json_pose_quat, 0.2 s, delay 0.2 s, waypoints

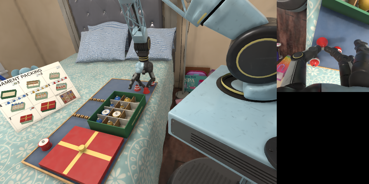R 622 -140 75, 2 1 -100, 79 62 2, 7, tips 0 -17 175, 30 104 172, 0 14 178, -30 104 171. Base. Camera 9 462 570, 64 -55 -54, -70 -70 -12
{"arm": {"position": [0.622, -0.140, 0.075], "rotation": [0.005, 0.438, 0.899, 0.011], "gripper": 0.007, "thumb": [0.000, -0.017, 0.175], "index": [0.030, 0.104, 0.172], "middle": [0.000, 0.014, 0.178], "ring": [-0.030, 0.104, 0.171]}, "base": [0.000, 0.000, 0.000]}

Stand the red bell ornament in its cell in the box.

{"arm": {"position": [0.622, -0.140, 0.135], "gripper": 0.000, "thumb": [0.000, -0.011, 0.173], "index": [0.030, 0.098, 0.175], "middle": [0.000, 0.007, 0.175], "ring": [-0.030, 0.097, 0.175]}, "base": [-0.001, 0.000, 0.000]}
